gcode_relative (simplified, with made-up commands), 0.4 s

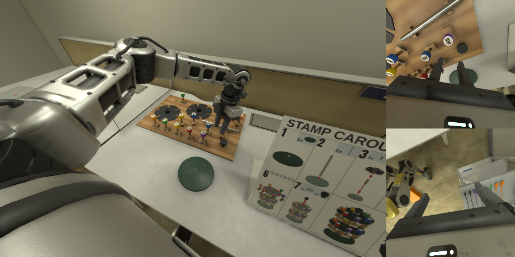R 57 -571 282, 0 0 -100, 0 -100 0, 110. L 495 150 102, -13 8 -99, -56 -83 1, 34. Base. Head 31 45. Camera 110 43 476, 61 37 -70, 52 -85 0

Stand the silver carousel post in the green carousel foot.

T2 G91 G1 X34.3 Y-2.0 Z6.9 A1.2 B1.7 C-15.9 S34.2
